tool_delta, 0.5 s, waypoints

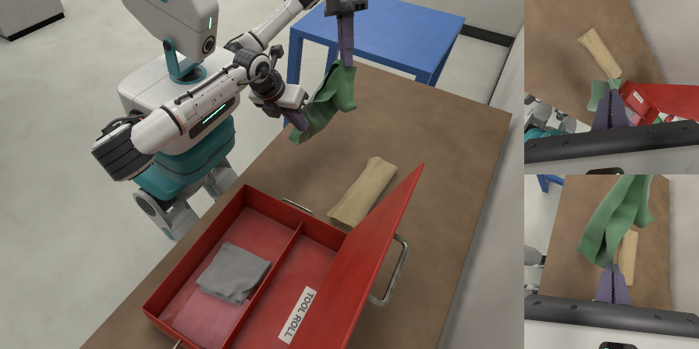R 108 623 696, 49 84 24, 78 -30 -55, 2. L 227 526 842, 12 86 -50, 35 -51 -79, 3. Base. Camera 904, 0 76 65, 100 -1 0

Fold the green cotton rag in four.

R505518465489476498503 L512487521507511461497 B500500500
